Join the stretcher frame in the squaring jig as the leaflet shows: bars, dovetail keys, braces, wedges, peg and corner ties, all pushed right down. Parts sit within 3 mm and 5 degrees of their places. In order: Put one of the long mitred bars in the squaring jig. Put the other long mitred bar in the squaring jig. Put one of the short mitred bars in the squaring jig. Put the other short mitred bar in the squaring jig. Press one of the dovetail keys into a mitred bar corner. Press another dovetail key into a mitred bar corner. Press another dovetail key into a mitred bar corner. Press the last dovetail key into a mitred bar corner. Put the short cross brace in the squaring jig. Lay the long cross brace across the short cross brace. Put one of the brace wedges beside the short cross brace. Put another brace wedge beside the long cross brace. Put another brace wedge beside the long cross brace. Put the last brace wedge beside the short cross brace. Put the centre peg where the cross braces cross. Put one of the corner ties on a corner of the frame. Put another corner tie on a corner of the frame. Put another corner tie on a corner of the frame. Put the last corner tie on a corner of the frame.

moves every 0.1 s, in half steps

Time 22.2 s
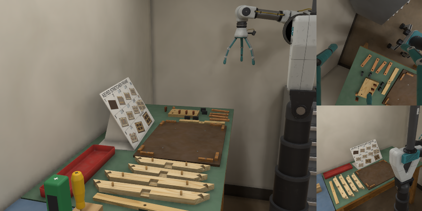C516 R627556694500600500463500407175t500404700i583548700m417548700e712497662

R501498496
R501498496 B499505505
B497517518
B493532535
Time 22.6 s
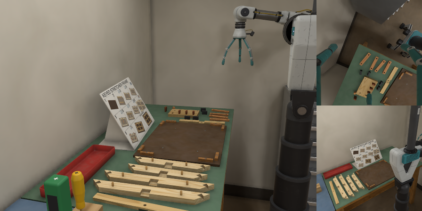C516 R622557691500600499466499406175t500404700i583548700m417548700e709497660

B490546550
B488554559
B488556561
B489551557
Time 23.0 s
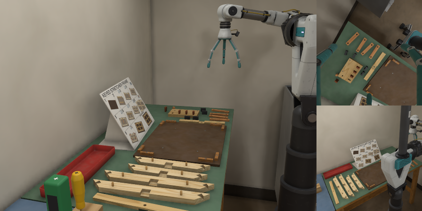C516 R592555659500600501482501402175t500404700i583548700m417548700e686497648

B491540546
B494524530
B498508513
hold
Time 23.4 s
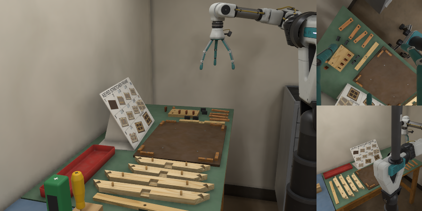C516 R582555645500600501489501401175t500404700i583548700m417548700e673497639

hold
hold
R501494492
hold
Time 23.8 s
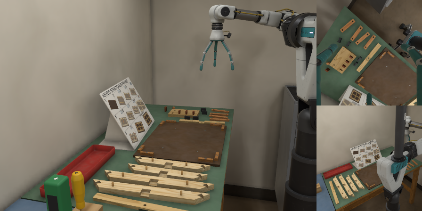C516 R582557650500600499489499401175t500404700i583548700m417548700e673497640

hold
hold
hold
hold
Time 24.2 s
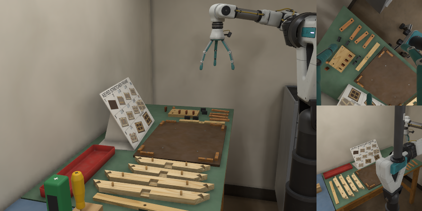C516 R582556647500600500489500401175t500404700i583548700m417548700e673497639

B500500500
R502504498e504492497
R502516496e505490495
R503534494e505494493
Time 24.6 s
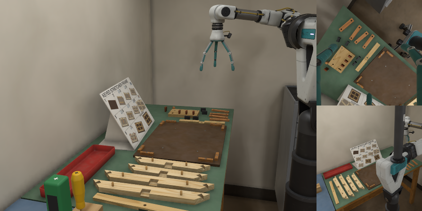C516 R582558647500600500489500401175t500404700i583548700m417548700e673496639

R500552496e505496491
R500556498e503504490
R500554498e501514490
R500552498e501522492
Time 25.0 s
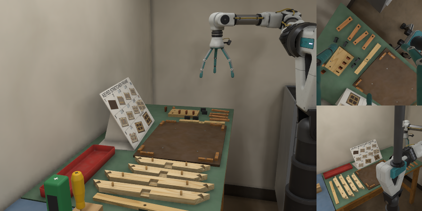C516 R582567647500600500489500401175t500404700i583548700m417548700e674496637

R500550496e501522492
R500542498e501518490
R502526496e501512490
Re501502492
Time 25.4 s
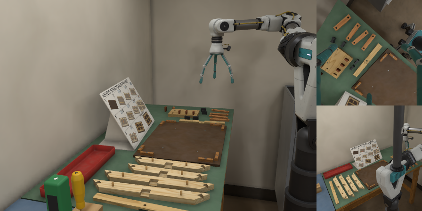C516 R582574647500600500489500401175t500404700i583548700m417548700e673499636

hold
hold
hold
hold
R488496499499504506500t500503500i497499500m503499500
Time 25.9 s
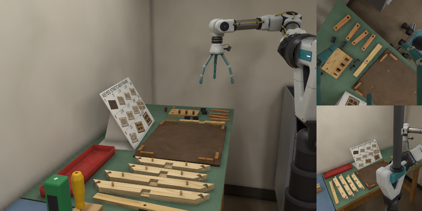C516 R582575647500600500489500401175t500404700i583548700m417548700e674499635

R472492501499508512500t500509500i492496500m508496500
R447486504500514520500t500512500i490494500m510494500
R425482505499518528500t500511500i491494500m509494500
R403478506499524538500t500511500i491494500m509494500
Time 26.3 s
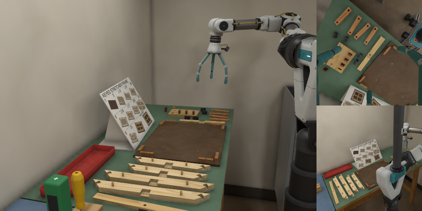C516 R574573648491600500482498402154t500417700i572542700m428542700e672501636

R388474506499528544500t500511500i491495500m509495500
R381470501498530548500t500511500i490495500m510495500
R379466497498530548500t500511500i490495500m510495500
R380462489498528550500t500511500i490494500m510494500
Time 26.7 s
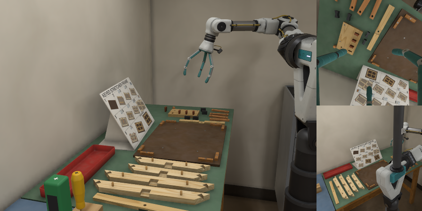C516 R556569650469595502469492405130t500429700i562536700m438536700e669504638

R382460479496526550500t500511500i491494500m509494500
R385456470494522550500t500511500i490494500m510494500
R388454464492520547500t500511500i490494500m510494500
R391452456492516547500t500512500i490494500m510494500
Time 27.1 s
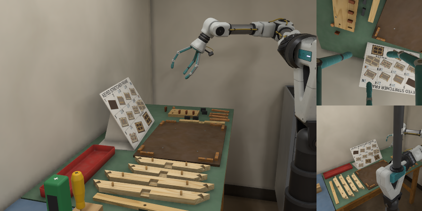C516 R531561646442581506459477412097t500446700i548527700m452527700e665509640

R394450448490512547500t500512500i490494500m510494500
R399446441488508547500t500504499i495497499m505497499
R403442436486506547500t500519497i476486496m524486496
R410440430484504546500t500503500i497499500m503499500
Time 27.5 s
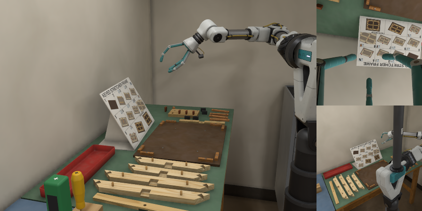C516 R514553639425566506460463416076t500456699i538522699m462522699e659514642

R415440425482500546500t500512499i485492498m515492498
R419436419480496546500t500492502i509506502m491506502
R424438416480494544500
R429442421481494540500
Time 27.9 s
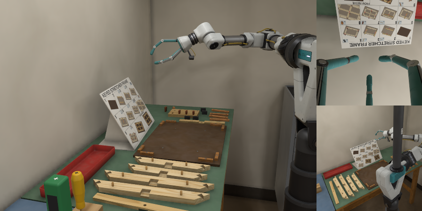C516 R497540625409542500474444421064t500460700i532519699m468519699e651521644

R438450428483494536500t500498500
R452460446488496529500i501500500m499500500
R469470460491496521500
R485482478
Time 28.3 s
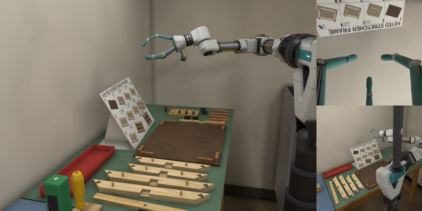C516 R487532615404526495486434426070t500458700i535521700m464521700e643528644

hold
R500494496
hold
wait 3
R503494494
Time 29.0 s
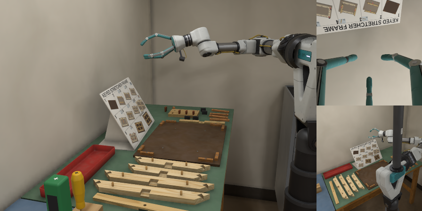C516 R486531613403524494489433426070t500458700i535521700m464521700e642529644

hold
hold
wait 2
R500496496
R496492483498496504500
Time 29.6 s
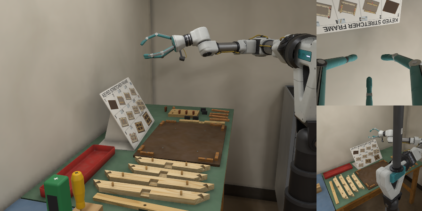C516 R486530613403524494489433426070t500458700i535521700m464521700e642529644

R483488460491490509500
R467484421480480516500e462524497
R455480375473466521500e442532495
R453480327467452522500e423534490
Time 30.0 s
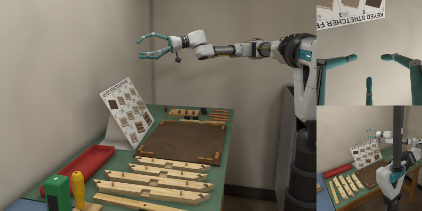C516 R480527598403513479504425434070t500458700i535521700m464521700e636532644

R465490280466436518500e403534484
R486510242469424508500
R513538219478414495500e379530467
R543564217490410483500e378518461
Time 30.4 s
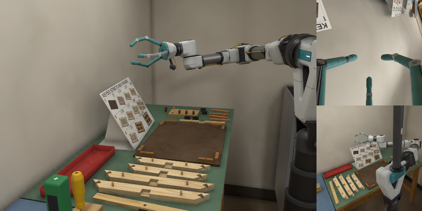C516 R479529554421503439531416456070t500458700i536521700m464520700e618538640

R567588240503414474500e384504457
R582606280514424467500e402498460
R581604333520438468500
R567588385520454472500
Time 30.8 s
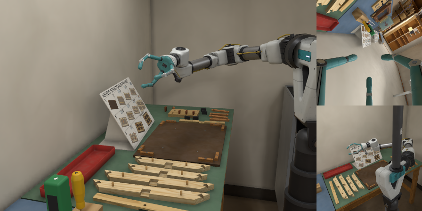C516 R493547516454519413533413464070t500458700i536521700m464521700e600538633

R545558433514470482500
R524530469
R511510489504494497500
hold
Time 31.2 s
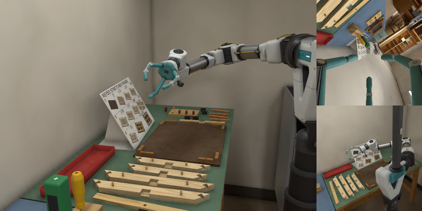C516 R498553510463525410531412463070t500458700i536521700m464521700e595536631

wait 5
R502498496
hold
hold
R504508486504498497500
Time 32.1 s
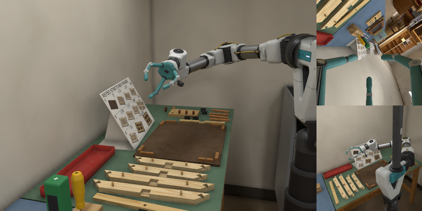C516 R498553510464526410531413463070t500458700i536521700m464521700e595536631

R505520474509496491500
R506540452518492484500
R508556435525490477500
R508574418534488472500
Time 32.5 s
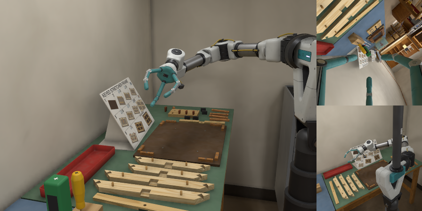C516 R499560504469535411526414457070t500458700i536521700m464521700e588531627

R509586410540488467500
R507594408549492466500e399416405
R505598408553494466500e396412382
R503600414556500469500
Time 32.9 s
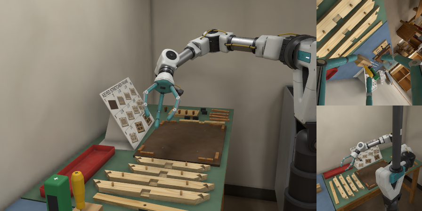C516 R501578490484560422513423438070t500458700i536521700m464521700e571518612

R500596421560506471500
R496594435562512475500
R492588449563518480500
R486580464564524484500e450440322
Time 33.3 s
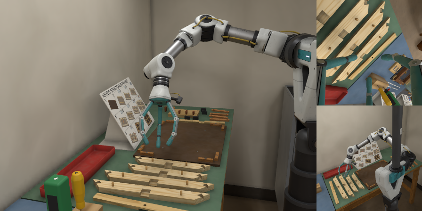C516 R501596480493585447498447415070t500458700i536521700m464521700e557502584

R483574474564526486500e459470328
R480570479564528486500e464508332
R480572481560528485500e469540341
R486572482550524488500e475564364
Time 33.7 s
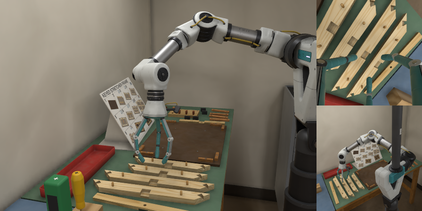C516 R497611478497599486479486403070t500458700i536521700m464521700e550501556

R490572485537518491500e481580397
R495564491523510495500e487578442
R499552496512506498500e491568475
R502530500e495542493
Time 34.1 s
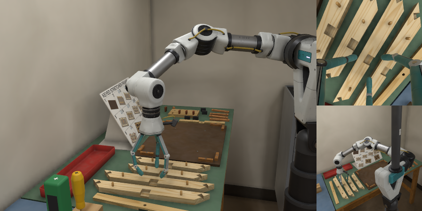C516 R496622478501600500472500404070t500458700i536521700m464521700e548513543

hold
R502502498
hold
hold
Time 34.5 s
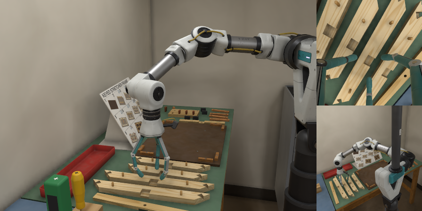C516 R496623478500600500472500404070t500458700i536521700m464521700e547515543

hold
R502510498
R502522498
R502534498
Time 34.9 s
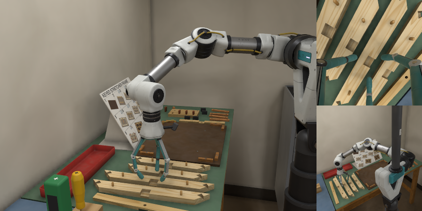C516 R496625478500600500472500404070t500458700i536521700m464521700e547516543

R502536498
R502536498
R502534498
R502526498
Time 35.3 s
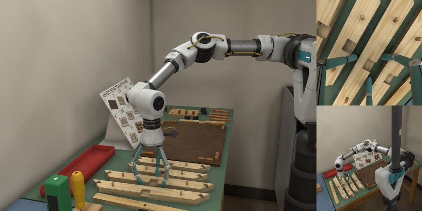C516 R496632478500600500472500404070t500458700i536521700m464521700e547520542

R502516498
R502508498
hold
hold
Rt500503500i497498500m503499500
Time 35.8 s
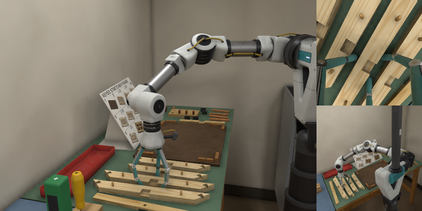C516 R496633478500600500472500404070t500458700i535520700m464520700e547522541

Rt500505500i496497500m505498500
Rt500505500i495497500
Rt500504499i496498499m504497499
Rt500508498i491495498m508495498
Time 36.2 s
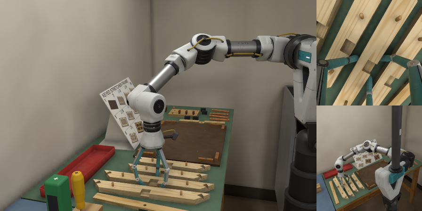C516 R496633478500600500472500404059t500463699i531518699m469518699e547522541

Rt500512498i486492497m513492497
hold
Rt500515497i491491498m510491498
Rt500516497i496490499m505490499
R502496498t500514497
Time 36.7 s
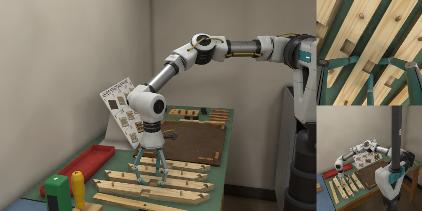C516 R496634478500600500472500404047t500465699i522516698m478516698e547522541

R502492498i498489498m502489498
R502488498
R500482498
R502470498i499489498m501489498
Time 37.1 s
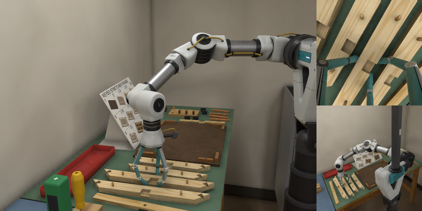C516 R496632478500600500472500404048t500464699i522515698m478516698e547521541

R502458498
R502438498
R502424498i500489499m500490499
R502426498
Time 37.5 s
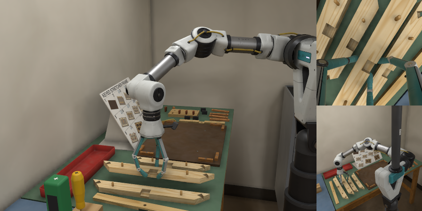C516 R496622478500600500472500404048t500463699i522515698m478515698e547515543

R502442498
R504466499
hold
hold
